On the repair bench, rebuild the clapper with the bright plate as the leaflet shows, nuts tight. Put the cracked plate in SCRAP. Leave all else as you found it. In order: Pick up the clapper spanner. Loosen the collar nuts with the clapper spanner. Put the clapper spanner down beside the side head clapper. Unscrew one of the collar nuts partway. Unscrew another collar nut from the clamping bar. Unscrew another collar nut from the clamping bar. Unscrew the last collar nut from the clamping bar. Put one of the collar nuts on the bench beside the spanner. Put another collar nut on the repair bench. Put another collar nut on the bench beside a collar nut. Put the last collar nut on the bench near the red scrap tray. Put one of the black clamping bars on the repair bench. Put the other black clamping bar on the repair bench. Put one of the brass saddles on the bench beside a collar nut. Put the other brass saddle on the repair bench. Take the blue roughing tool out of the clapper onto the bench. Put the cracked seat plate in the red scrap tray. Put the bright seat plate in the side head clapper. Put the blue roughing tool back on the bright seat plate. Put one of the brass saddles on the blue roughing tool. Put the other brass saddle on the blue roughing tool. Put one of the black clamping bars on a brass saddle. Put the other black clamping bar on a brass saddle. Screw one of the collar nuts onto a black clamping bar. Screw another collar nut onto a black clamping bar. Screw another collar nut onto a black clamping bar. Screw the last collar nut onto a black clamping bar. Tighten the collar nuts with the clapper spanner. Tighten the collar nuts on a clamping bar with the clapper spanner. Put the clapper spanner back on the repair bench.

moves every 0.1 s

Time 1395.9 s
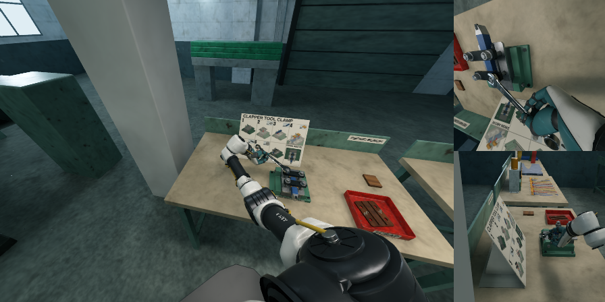C540 R556638402585511552499598479000t521544621i524560625m504554621r490540566l479539560e530613311

R507496505501502499500
R508496507501504499500
R510496508501506499500i498488496
R511497509500506500500t497520489i498487495
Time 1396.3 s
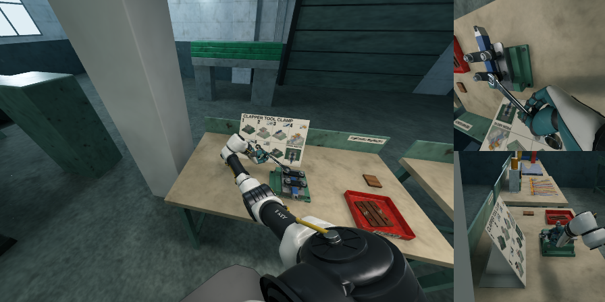C540 R557638403587511548499598479000t522545621i524562625m504555621r490540566l479539560e529610313

R511497507501504500500
hold
hold
hold
R508497503501498500500
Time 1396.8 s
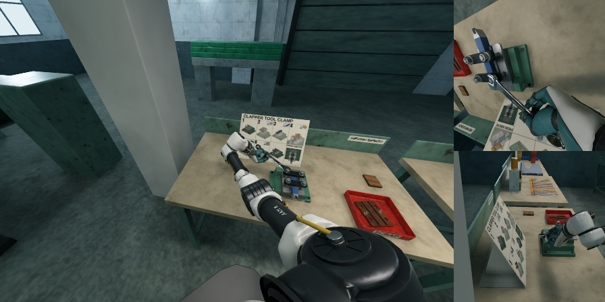C540 R557638404589511544498598479000t523547620i524563625m504556621r490540566l479539560e528608316

R507497501501496500500
R505498499501494499500
R502498497501492499500
R500498495500491499500
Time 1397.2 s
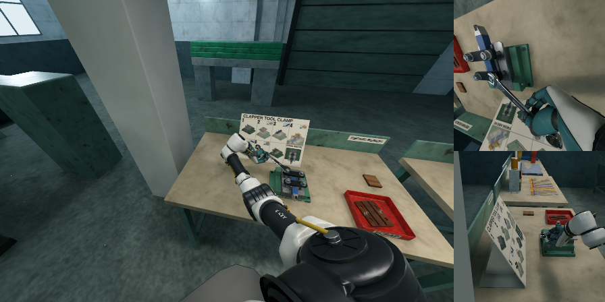C540 R556638403586511550499598479000t523547620i524563625m504556622r490540566l479539560e530612312

R499497494500492499500
R497497495501494499500
R496497497501496500500
R494497498500497500500
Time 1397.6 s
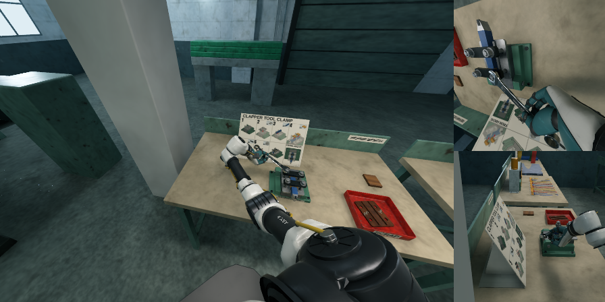C540 R555637401582511557501598480000t522547620i524563625m504556622r490540566l479539560e531616307

R493496500500498500500
R490496503
R488494506
R487490507
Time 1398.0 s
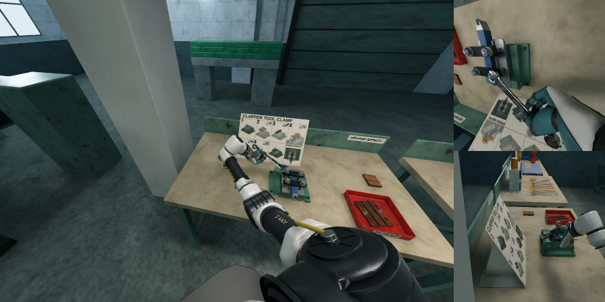C540 R552637403581511558501598479000t522547620i524563625m504556622r490540566l479539560e528615309

R487486507
R490485504
R494486501500499500500
R498490499
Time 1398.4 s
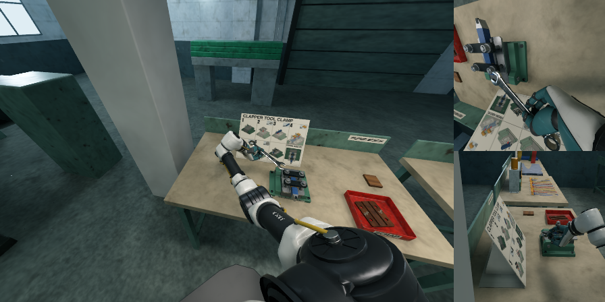C540 R548632405581511558501598480000t523547619i523563625m504555622r490540566l479539560e526612310

hold
R500497499
hold
hold
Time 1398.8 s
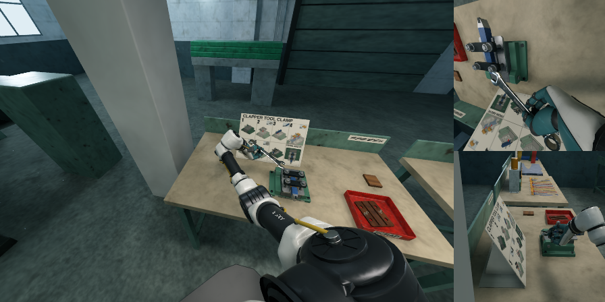C540 R548631405580511559501598480000t523547619i523563625m504555622r490540566l479539560e525612311

hold
R498497490499497500500
R495497481498492500500
R492497469496487500500
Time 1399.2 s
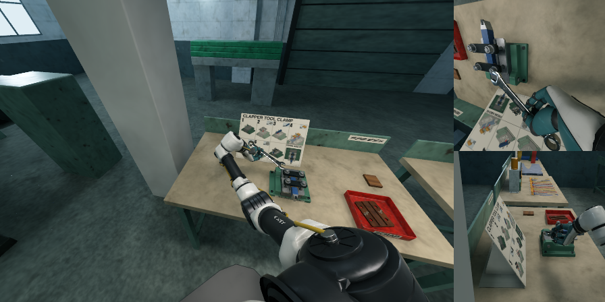C540 R546631401576513564502598478000t523547619i523563625m504555622r490540566l479539560e527615307

R490496461495483500500
R489496455494480500500
R488496454493479500500
R488497453493479501500
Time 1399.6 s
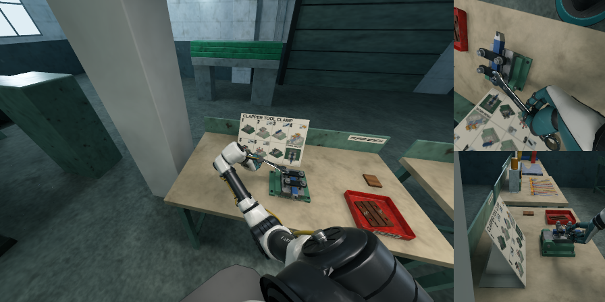C540 R541631385556519580508595471000t523547619i523563625m504555622r490540566l479539560e535627292

R488497453493479501500
R488497453493479500500
R488497455493480500500
R491501463494483500500
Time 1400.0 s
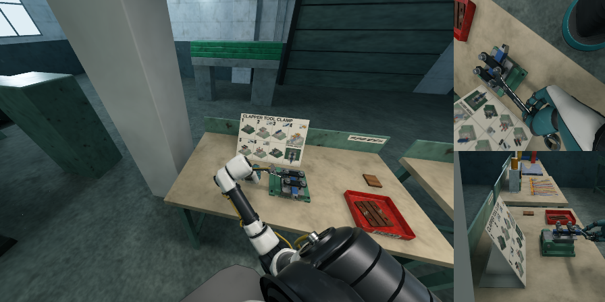C540 R536630368532528591516593466000t523547619i523563625m504555622r490540566l479539560e540634276

R495505473496487500500
R499508485498492500500
R502508494
R502505499
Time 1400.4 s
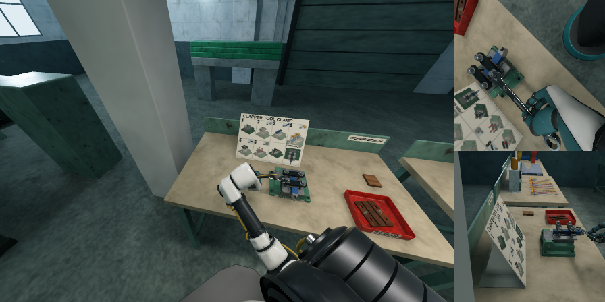C540 R536634363523530593519592466000t523547619i523563625m504555622r490540566l479539560e545636268

R500502500
hold
hold
hold
hold
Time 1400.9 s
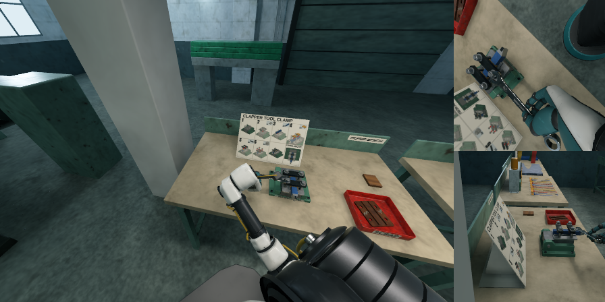C540 R536634363523530593519592465000t523547619i523563625m504555622r490540566l479539560e545636267

hold
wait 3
R500499501497499501500
R502500501494499502500
R507500503493499503500
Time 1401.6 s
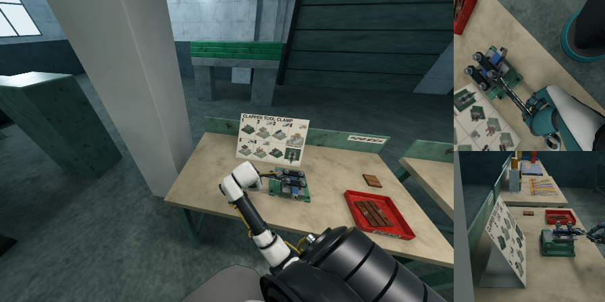C540 R537635363521535591518590461000t523547619i523563625m504555622r490540566l479539560e547635270

R510501503493499503500
R511501502
R510501501
R509501500
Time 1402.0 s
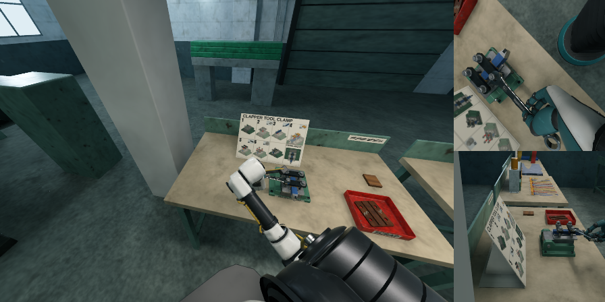C540 R541636364520540590516589457000t523548619i523563625m504555622r490540566l479539560e557632274

R507500500
R504499500
hold
hold
hold
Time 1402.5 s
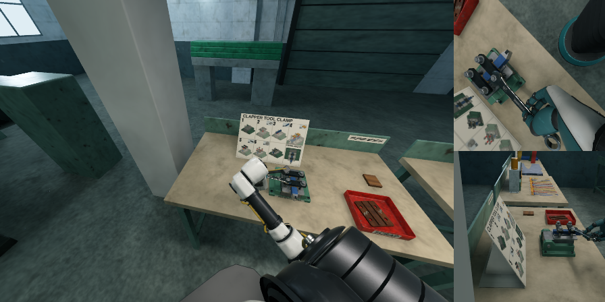C540 R543636364520540590516589457000t523548619i523563625m504555622r490540566l479539560e561631274

R499499503500503499500
R499499507500506499500
R500499513500511500500
R500498517500515500500
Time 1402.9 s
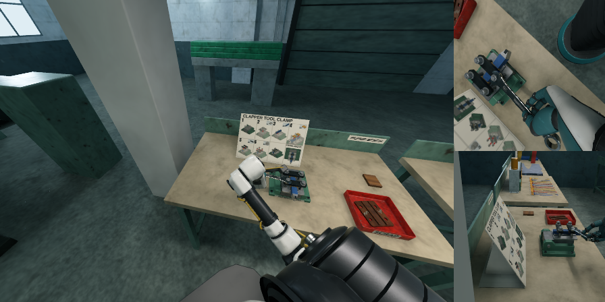C540 R543637367526540588513589456000t523548619i523563625m504555622r490540566l479539560e557631277

R501498519500518500500
R502498520500519500500
R504498520500519500500
R505498519500518499500
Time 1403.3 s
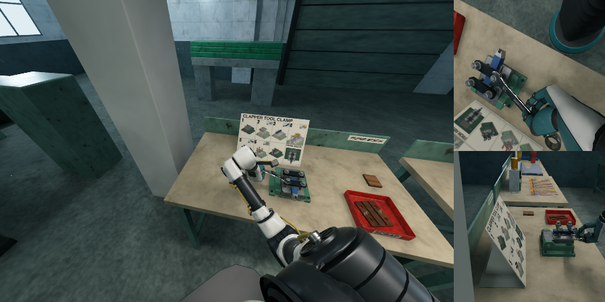C540 R545637375547540578501589454000t523548619i523563625m504555622r490540566l479539560e547629287

R506498518500517499500
R507498517500516500500
R508498516501514500500
R507498514501512500500
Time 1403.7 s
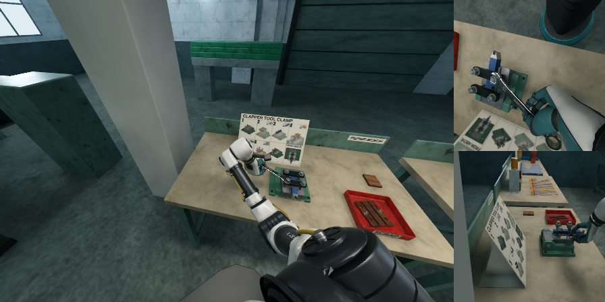C540 R548637381564540566491589454000t523548619i523564625m504555622r490540566l479539560e541625296

R506498510500509500500
R505498507500506500500
hold
hold
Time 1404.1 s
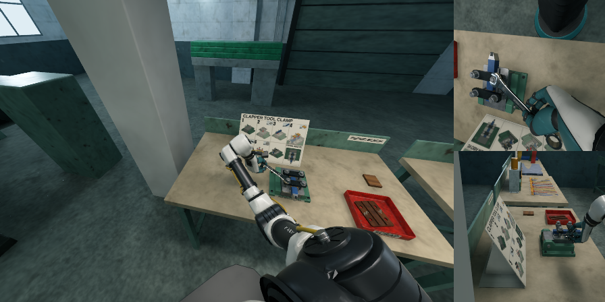C540 R549637383570540559487588455000t523549619i523564625m504556622r490540566l479539560e539622300

R502498502
hold
hold
R503498504501502500500
R505498506501505500500
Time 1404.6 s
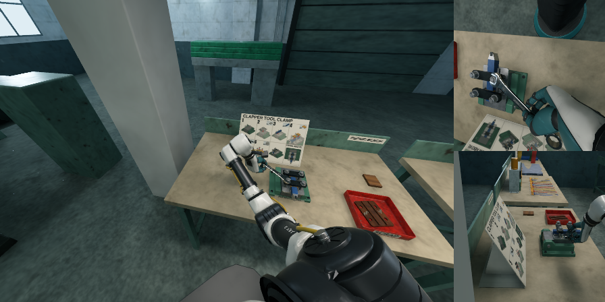C540 R550637384571540558486589456000t523549619i523564625m504556622r490540566l479539560e539622301

R506498508501506500500
R506499508500506499500
hold
R503498503
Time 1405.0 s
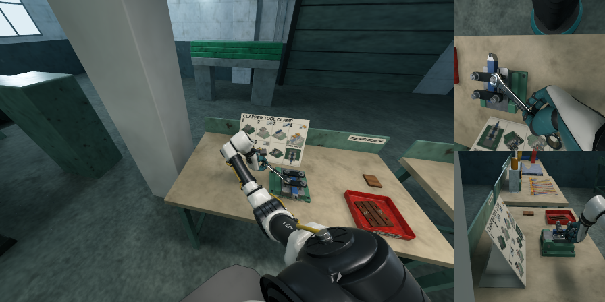C540 R551637386575540553483589456000t523549619i523564625m504556622r490540566l479539560e538620304

R502498501501500500500
hold
hold
R504498504500502500500
R506498506500504500500
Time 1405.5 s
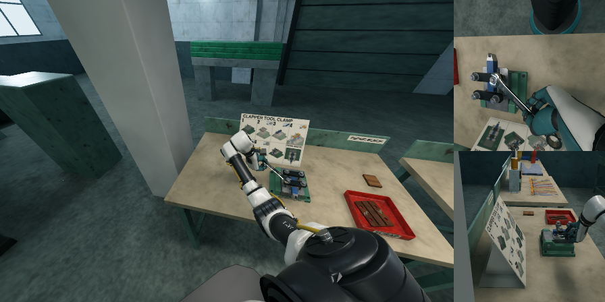C540 R552637386576540551482588457000t523549619i523564625m504556622r490540566l479539560e538619304

R507498507501506500500
R507498507501506500500
hold
hold
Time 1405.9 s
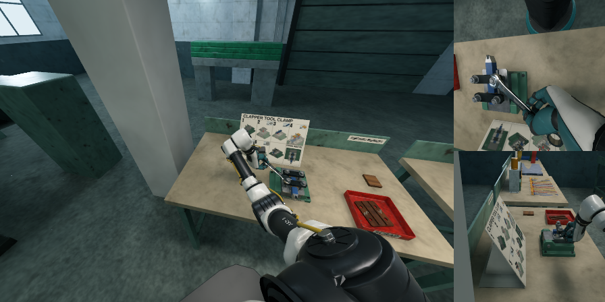C540 R553637388579541546479588458000t523550618i524565626m504556622r490540566l479539560e537617308

hold
R504499502501498499500
R502499500501496499500
R500499498501494499500
R498498496501493500500
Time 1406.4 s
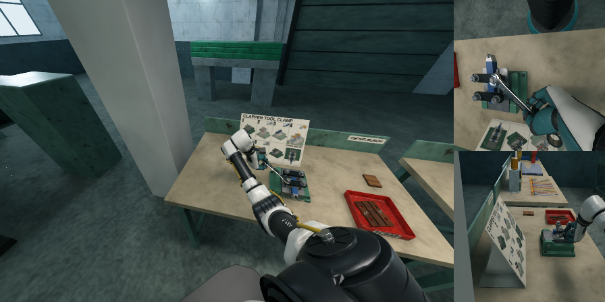C540 R552637387577540549481589458000t523550618i524565626m504556622r490540566l479539560e537618306

R497497496500493500500
R495497497500495500500
R494497499500496499500
R492496500
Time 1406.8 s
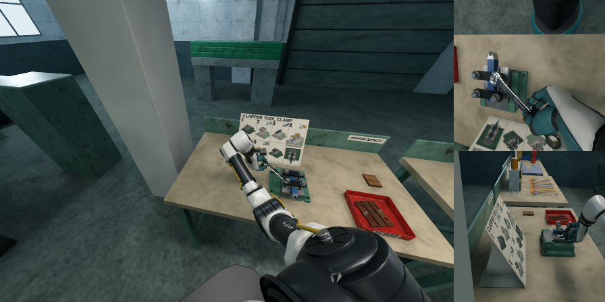C540 R550637386574540554484588456000t523550618i524565626m504556623r490540566l479539560e537620303

R489495502501498500500
R486494504
R486491505
R488487505
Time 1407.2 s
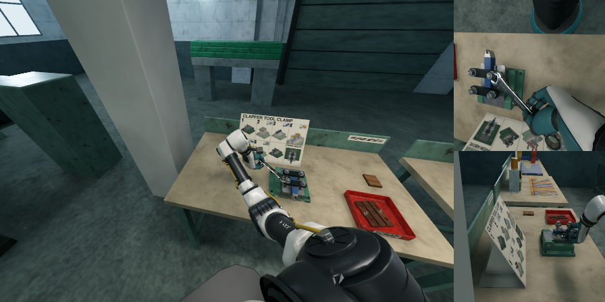C540 R546635388573540555485589457000t523550618i524565626m504556622r490540566l479539560e533619304

R491485503
R495486501
R497490500
hold
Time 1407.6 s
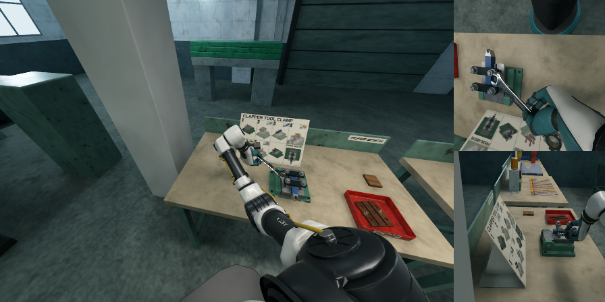C540 R544631389573540556485589457000t523550618i523565626m504556622r490540566l479539560e530617306

hold
hold
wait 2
R500497497
hold
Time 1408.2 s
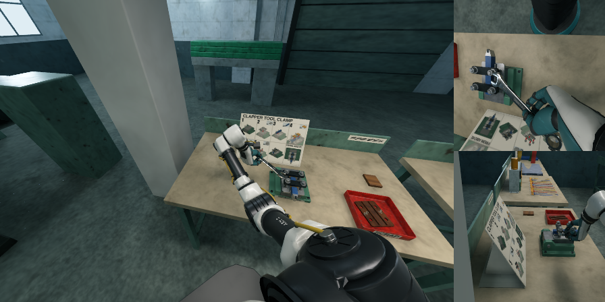C540 R543630389573540556485589457000t523550618i523565626m504556622r490540566l479539560e530617306

hold
hold
R501502501500497499500
R502506504500494497500
R505510509501490495500
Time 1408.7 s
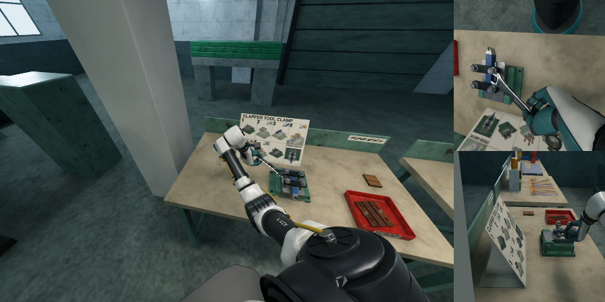C540 R544632390572539558487589456000t523550618i523565626m504556622r490540566l479539560e531617306

R507510513501487494500
R508508515501485493500
R508506514501484493500
R508513513501484493500
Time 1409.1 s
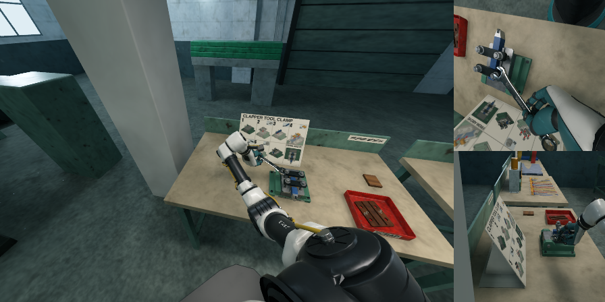C540 R546636396562532571503590457000t523549618i523565626m504556622r490540566l479539560e533619304

R507522511501484493500
R506532509500486494500
R504535506500488495500
R503529503500492497500
